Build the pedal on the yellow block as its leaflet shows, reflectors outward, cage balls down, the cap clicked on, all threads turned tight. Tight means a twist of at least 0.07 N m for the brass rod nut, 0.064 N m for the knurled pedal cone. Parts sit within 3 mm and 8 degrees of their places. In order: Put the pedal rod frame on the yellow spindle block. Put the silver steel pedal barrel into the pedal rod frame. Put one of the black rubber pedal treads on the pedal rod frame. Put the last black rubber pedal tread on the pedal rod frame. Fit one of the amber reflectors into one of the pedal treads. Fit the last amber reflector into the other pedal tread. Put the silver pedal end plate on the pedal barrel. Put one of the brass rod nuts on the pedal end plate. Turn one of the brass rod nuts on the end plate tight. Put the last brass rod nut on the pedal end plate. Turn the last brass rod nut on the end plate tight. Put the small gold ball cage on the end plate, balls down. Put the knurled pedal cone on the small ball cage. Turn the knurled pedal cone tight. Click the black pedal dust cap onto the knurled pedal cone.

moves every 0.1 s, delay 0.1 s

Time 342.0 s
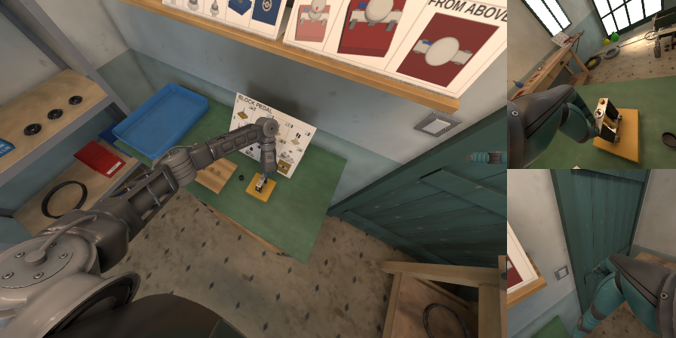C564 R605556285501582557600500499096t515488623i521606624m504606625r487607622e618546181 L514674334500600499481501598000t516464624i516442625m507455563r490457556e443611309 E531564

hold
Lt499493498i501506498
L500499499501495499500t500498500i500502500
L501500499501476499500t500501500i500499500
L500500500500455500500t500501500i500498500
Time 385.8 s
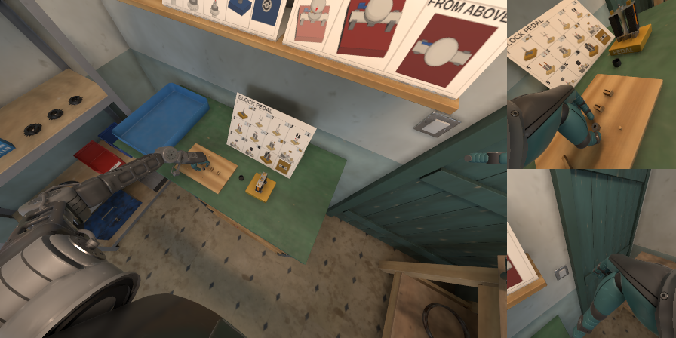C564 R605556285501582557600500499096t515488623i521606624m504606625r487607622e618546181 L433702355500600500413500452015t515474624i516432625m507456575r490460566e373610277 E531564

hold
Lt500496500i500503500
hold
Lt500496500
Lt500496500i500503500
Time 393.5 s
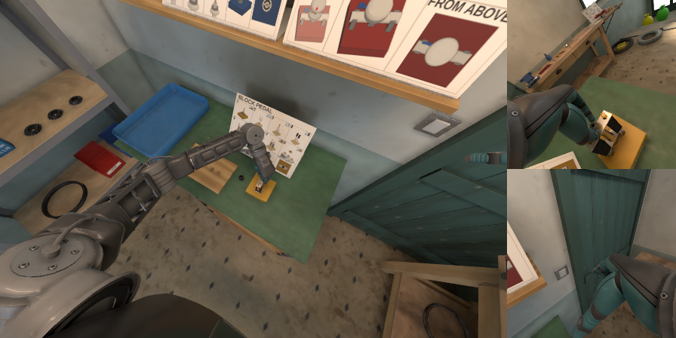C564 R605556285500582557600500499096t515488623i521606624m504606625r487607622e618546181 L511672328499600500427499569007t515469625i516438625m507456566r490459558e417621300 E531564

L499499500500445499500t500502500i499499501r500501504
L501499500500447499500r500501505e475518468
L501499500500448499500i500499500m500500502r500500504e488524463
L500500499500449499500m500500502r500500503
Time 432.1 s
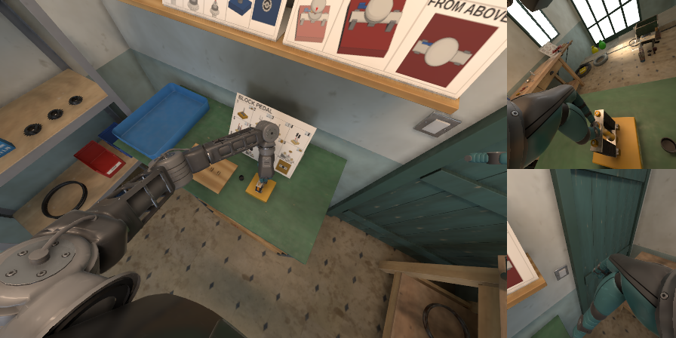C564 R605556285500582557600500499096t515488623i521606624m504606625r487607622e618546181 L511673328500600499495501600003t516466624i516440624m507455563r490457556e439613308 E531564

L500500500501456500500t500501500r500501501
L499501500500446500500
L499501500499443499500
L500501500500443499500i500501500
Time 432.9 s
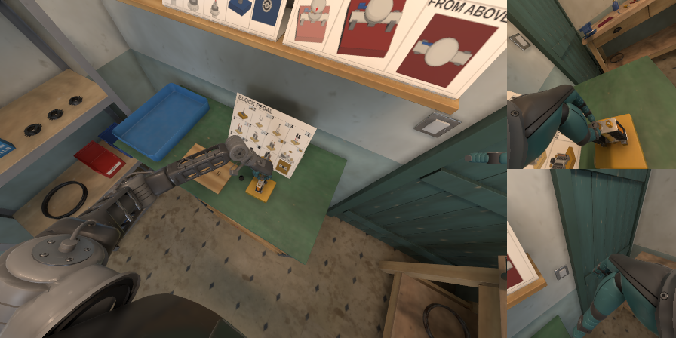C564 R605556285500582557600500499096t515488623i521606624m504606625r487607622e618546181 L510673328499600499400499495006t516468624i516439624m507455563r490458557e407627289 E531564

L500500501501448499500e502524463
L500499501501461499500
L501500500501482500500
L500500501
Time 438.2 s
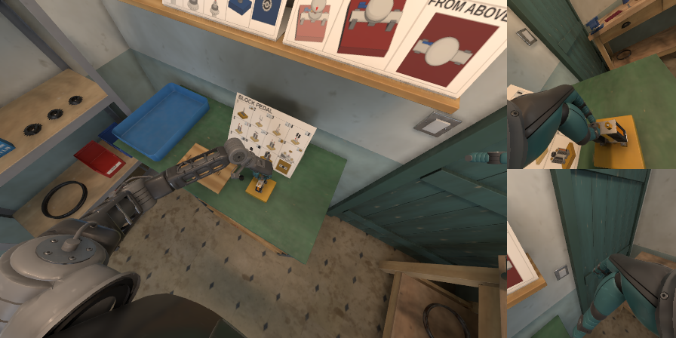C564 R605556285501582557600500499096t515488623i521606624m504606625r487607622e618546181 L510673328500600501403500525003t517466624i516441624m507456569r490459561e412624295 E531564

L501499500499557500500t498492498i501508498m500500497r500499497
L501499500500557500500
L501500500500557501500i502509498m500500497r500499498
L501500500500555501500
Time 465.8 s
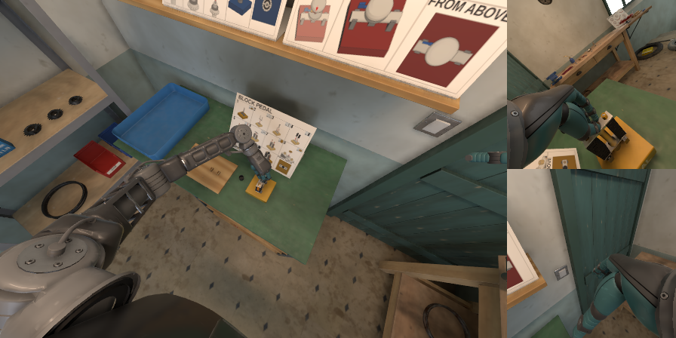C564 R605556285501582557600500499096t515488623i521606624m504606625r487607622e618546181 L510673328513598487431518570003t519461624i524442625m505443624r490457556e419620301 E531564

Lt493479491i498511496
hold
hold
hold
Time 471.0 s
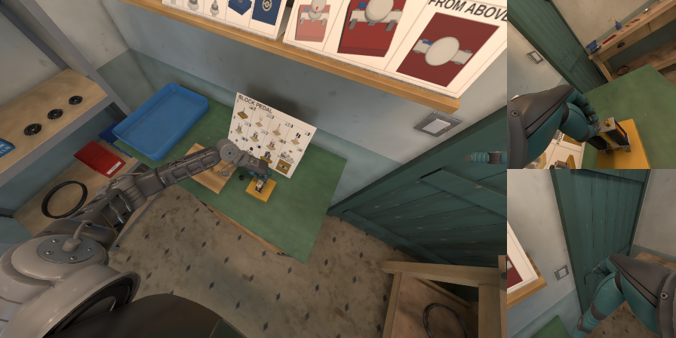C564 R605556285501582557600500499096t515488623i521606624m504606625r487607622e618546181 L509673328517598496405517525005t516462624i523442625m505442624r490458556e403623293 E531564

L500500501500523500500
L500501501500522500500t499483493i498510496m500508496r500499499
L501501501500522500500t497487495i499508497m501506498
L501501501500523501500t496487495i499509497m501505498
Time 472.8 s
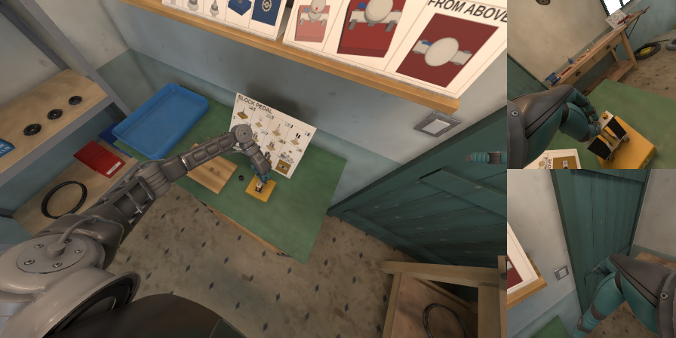C564 R605555285501582557600500499096t515488623i521606624m504606625r487607622e618546181 L510673328512598488432517571008t519464624i524439625m506442624r490457555e420620301 E531564

Lt497508500i499494500m501492501r500502506
Lt497505500i499498500m501496501r500502508
Lm500499500r500502506
Lm500501500r500501504
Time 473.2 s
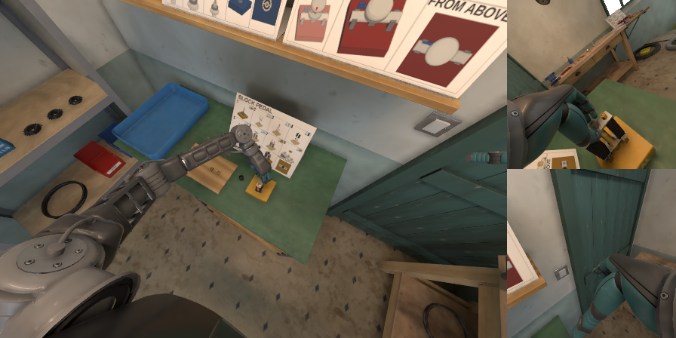C564 R605556285501582557600500499096t515488623i521606624m504606625r487607622e618546181 L510673328512598488432517571022t516471624i524434625m506434625r490459562e420620301 E531564

Lr500500503
hold
hold
L500493500
L500486500
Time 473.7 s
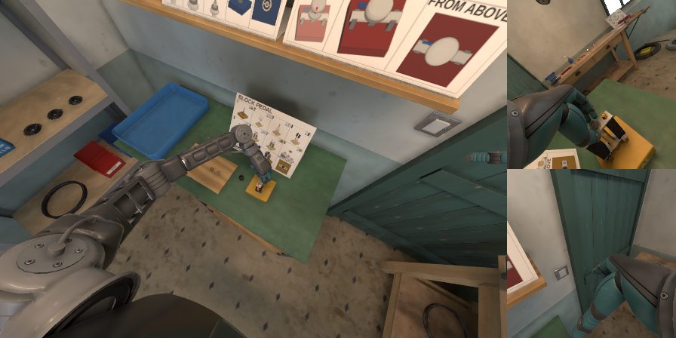C564 R605556285501582557600500499096t515488623i521606624m504606625r487607622e618546181 L510673328512598488432517571022t516471624i524435625m506435625r490460566e419620301 E531564

L500483500
L500486500
L500491499
hold
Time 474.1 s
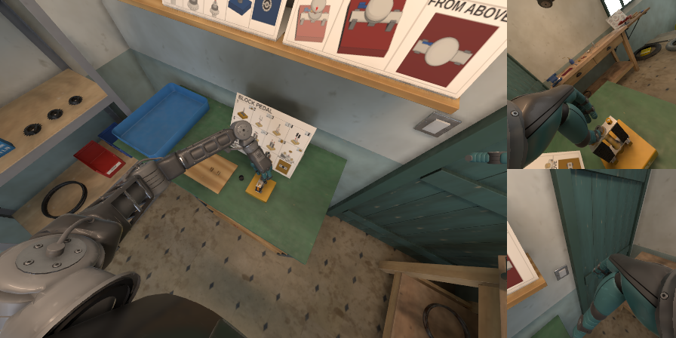C564 R605556285500582557600500499096t515488623i521606624m504606625r487607622e618546181 L510667328512599488432517571022t516471624i524435625m506435625r490460566e418619302 E531564

L500500500
hold
hold
Lt499505502i500494502m500503498
Lt499517503i498481503m499515486
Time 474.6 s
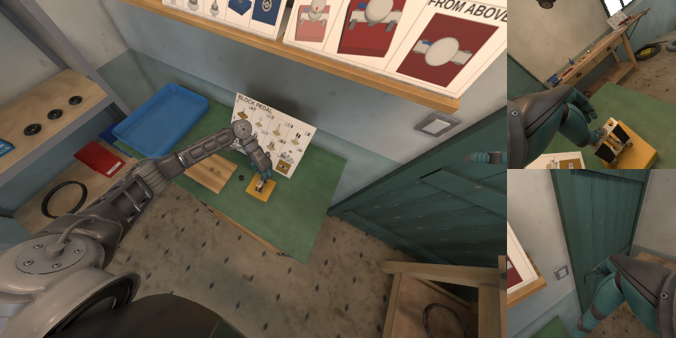C564 R605556285501582557600500499096t515488623i521606624m504606625r487607622e618546181 L510666328512598488432517571023t516473624i524433626m506435625r490460566e418619302 E531564

Lt499530501i497468501m499523467
Lt500533498i494469497m500518460
Lt500524496i494480495m501506469
Li495491497m501500485
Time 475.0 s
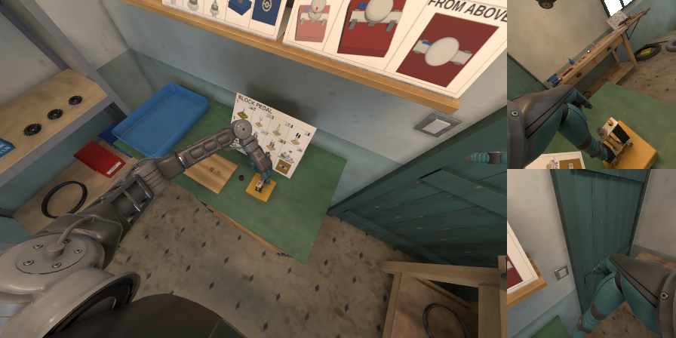C564 R605556285501582557600500499096t515488623i521606624m504606625r487607622e618546181 L510666328512598488432517571064t515507624i518398625m506458582r490460566e418619302 E531564

Lt500505499
Lm500499496
hold
L500498500t500495501i499506501
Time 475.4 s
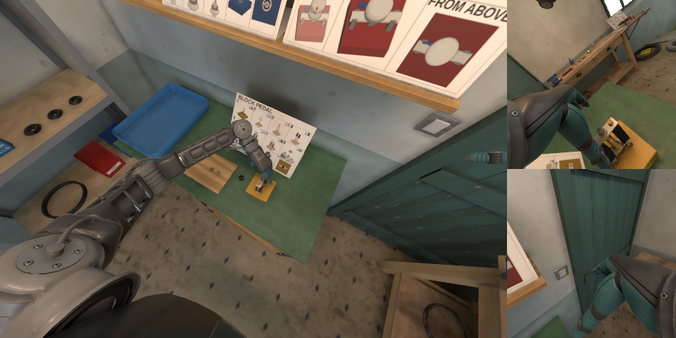C564 R605556285501582557600500499096t515488623i521606624m504606625r487607622e618546181 L510666328512598488432517571071t515512623i515395624m506457575r490460566e418619302 E531564

L499485500501499500500t500485501i499512501
L496473499503498499500t500485501i500512501
L485482499511495495500t500487500i500508499
L473500496519491490500t500488500i500509499
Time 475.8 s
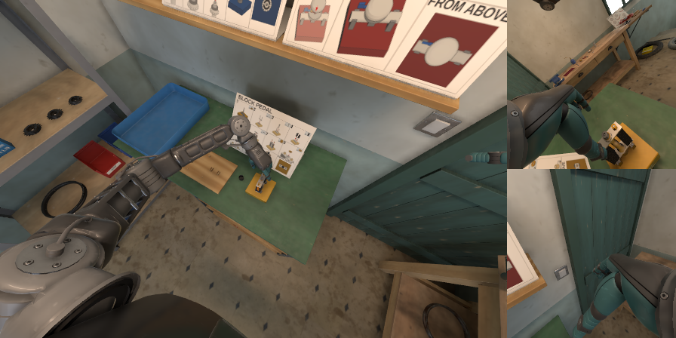C564 R605555285501582557600500499096t515488623i521606624m504606625r487607622e618546181 L508659328514599492430515570050t515497624i515408626m506456575r490460566e415617303 E531564

L467518494523489488500t500486500i500511500
L468530495524489487500t500487500i500513500
L469536496524489487500t500499500i500503500
L468538496524488487500t501492499i501510499m500500498r500500498
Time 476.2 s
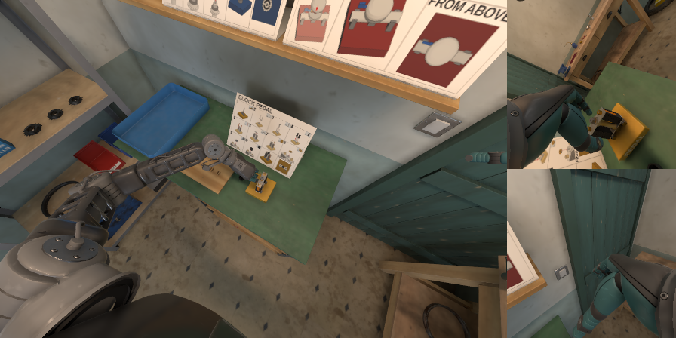C564 R605555285500582557600500499096t515488623i521606624m504606625r487607622e618546181 L495668328529591529421505561029t515483624i515422625m506456575r490460566e390615291 E531564

L469538497525488488500t500499500i500504500m500500499r500501500
L473536498523489488500t500497500m500500501r500500501
L481530500517492491500t500494499i500507499m501500500r500500501
L488524503511495495500t500501500i500501500m500500501e497499496
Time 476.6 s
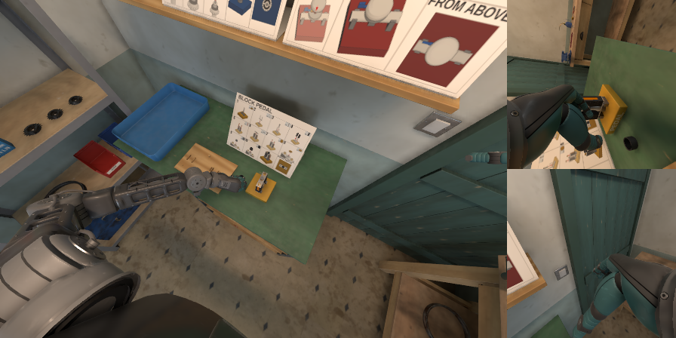C564 R605556285500582557600500499096t515488623i521606624m504606625r487607622e618546181 L483683328536570562413501549024t515480624i515426625m506457574r490460566e374612275 E531564

L494520505508497497500t500501500i500499500e503509491
L495520507507497497500e510528467
L497525506505497498500e518537458
L499526509504498498500e523534467
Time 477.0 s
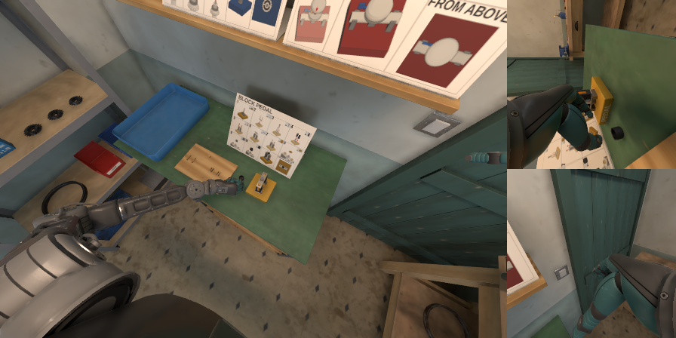C564 R605556285500582557600500499096t515488623i521606624m504606625r487607622e618546181 L480692331536560572410501544023t515480624i515427625m506457574r490460566e375618267 E531564

L502523513503499499500e524526481
L504519510
L503510505
hold
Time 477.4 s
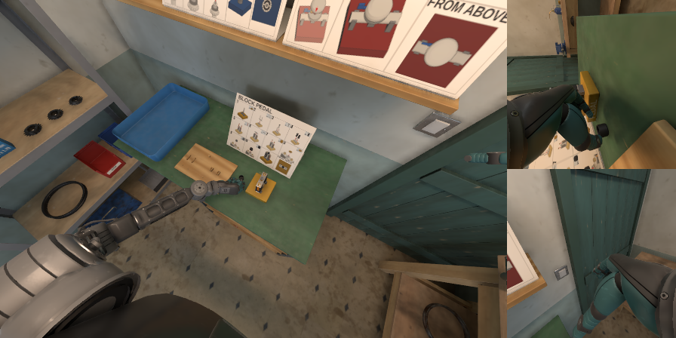C564 R605556285501582557600500499096t515488623i521606624m504606625r487607622e618546181 L481701335535557574410500543023t515480624i515426625m506457575r490460566e385630257 E531564

hold
hold
hold
hold
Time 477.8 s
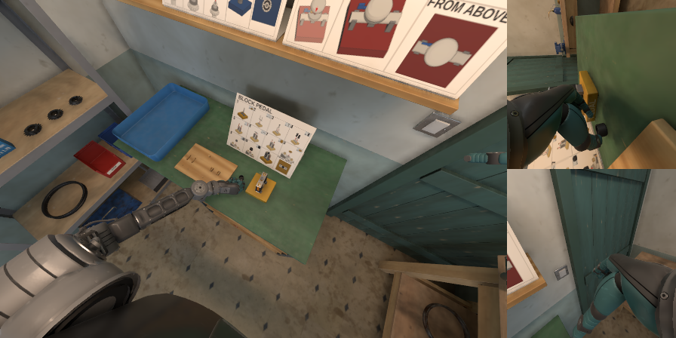C564 R605556285501582557600500499096t515488623i521606624m504606625r487607622e618546181 L481701335535557574410500543023t515480624i515426625m506457575r490460566e385630257 E531564

L503505506
L505509511
L507510513500501500500
L505509512
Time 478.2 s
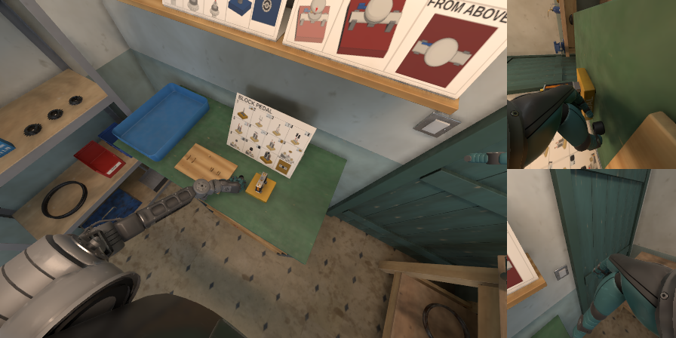C564 R605556285501582557600500499096t515488623i521606624m504606625r487607622e618546181 L483704338535557574410500543023t515480624i515426625m506457575r490460566e388632258 E531564

L503505507
L501502502
hold
hold
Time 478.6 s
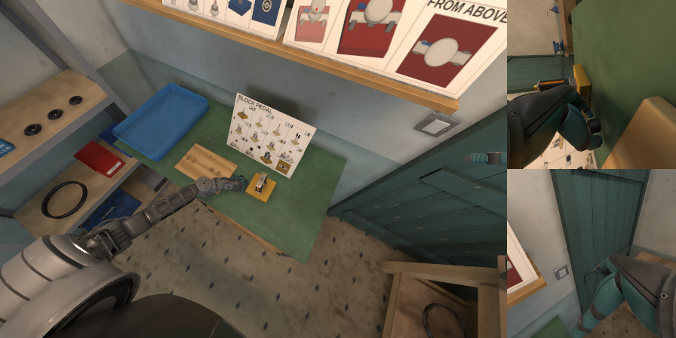C564 R605556285501582557600500499096t515488623i521606624m504606625r487607622e618546181 L484706341536557574410500544023t515480624i515426625m506457575r490460566e392634259 E531564

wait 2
Lt500496500i500504500
hold
Lt500496500i500504500
Lt500497500i500504500
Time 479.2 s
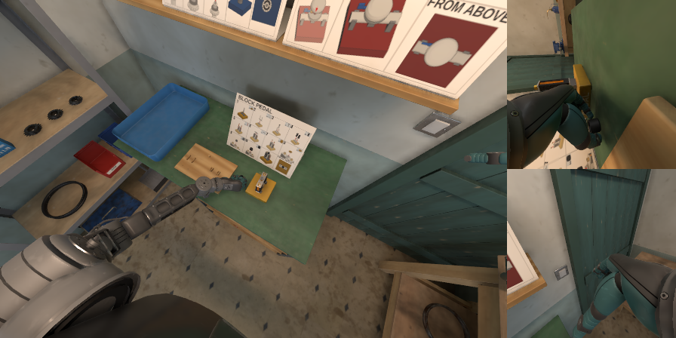C564 R605556285501582557600500499096t515488623i521606624m504606625r487607622e618546181 L484706341536557574410500544019t515477624i515429625m506457574r490460566e392634259 E531564

Lt500497500i500504500
Lt500497500i500504500
Lt500497500i500504500
Lt500496500i500504500
Lt500498500i500502500
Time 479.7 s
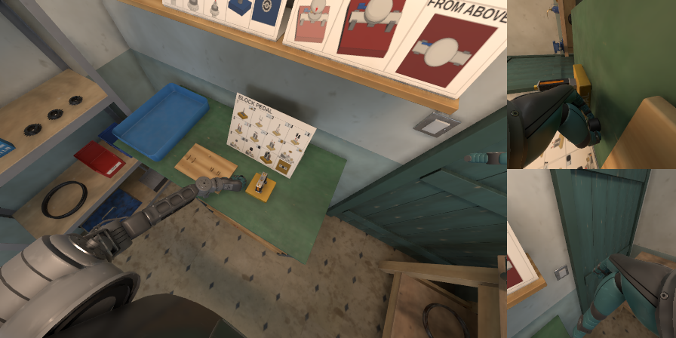C564 R605556285501582557600500499096t515488623i521606624m504606625r487607622e618546181 L484706341536557574410500544013t515473624i515434626m506457574r490460566e392634259 E531564

Lt501494498i501506498m500500498r500500498
Lt501489497i502511497m500500497r500500497
Lt501488497i502512497m500500497r500500497
Lt501488497i501512497m500500497r500500497
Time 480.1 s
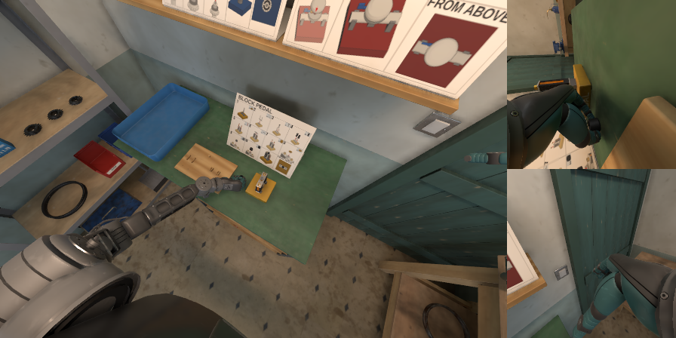C564 R605556285501582557600500499096t515488623i521606624m504606625r487607622e618546181 L484706341536557574410500544011t515472624i516435625m506456572r490460564e392634259 E531564

Lm500500497r500500497
Lt501488497m500500497r500500497
Lm500500497r500500497
hold
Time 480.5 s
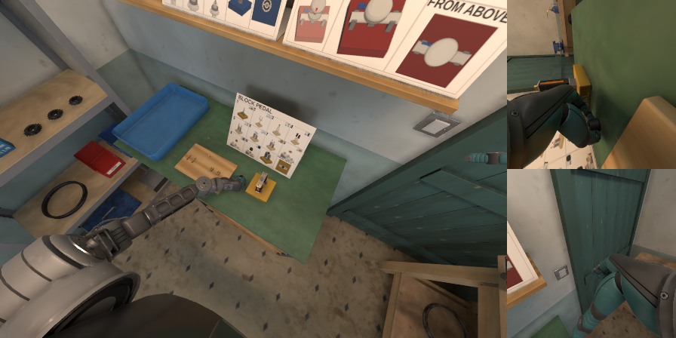C564 R605556285501582557600500499096t515488623i521606624m504606625r487607622e618546181 L484706341536557574410500544011t515472624i515436625m506456568r490460560e392634259 E531564

L501496500497498500500m500500497r500499497
L501489501491495502500
L501488502488493503500m500500497
L500492502487492502500r500499499e489482526
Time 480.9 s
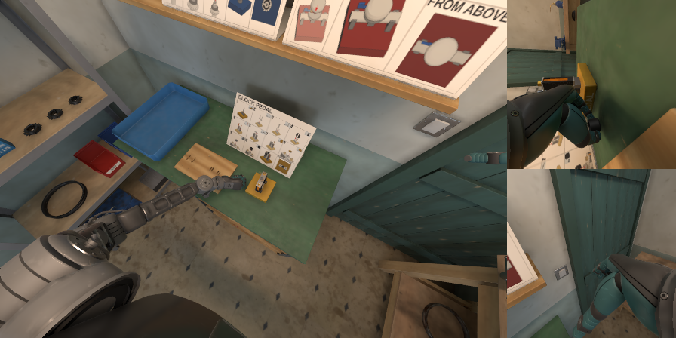C564 R605556285500582557600500499096t515488623i521606624m504606625r487607622e618546181 L484702341530565570407502538011t515472624i515436625m506456565r490459557e387628269 E531564

L502496499486491502500e500498506
L503498499485491502500m500499499r500498499e507508495
L502497503482489503500
L501496504478486504500
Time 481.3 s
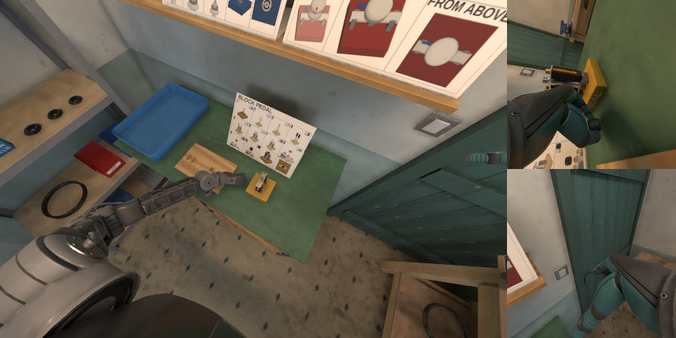C564 R605556285501582557600500499096t515488623i521606624m504606625r487607622e618546181 L484702341520579559403505526011t515472624i515436625m506456563r490457556e387628270 E531564

L502495505475483505500
L502496505474483505500
L501497505474484503500
L500499504475484500500
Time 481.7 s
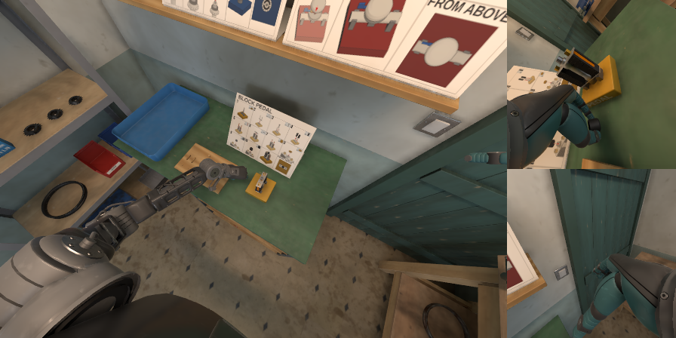C564 R605556285501582557600500499096t515488623i521606624m504606625r487607622e618546181 L484701342502597524400503497012t515472624i515436625m506455563r490457556e397632272 E531564

L499500504475484497500
L499502505475484494500
L498502505476484492500
L497503504476484491500
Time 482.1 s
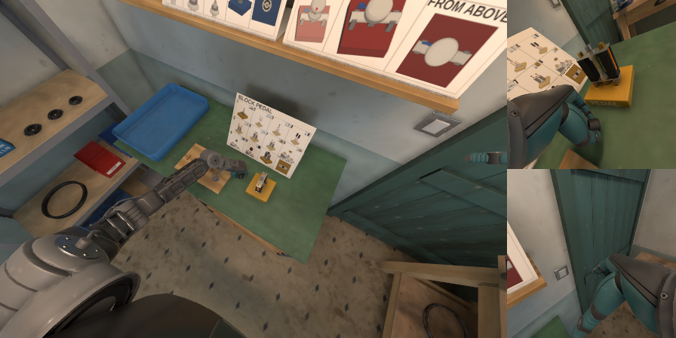C564 R605556285501582557600500499096t515488623i521606624m504606625r487607622e618546181 L484701342507599492404505474012t515472624i515436625m506455563r490457556e401633275 E531564

L497504504476485491500
L498504505477485492500
L498503504479486493500
L498503502483488494500
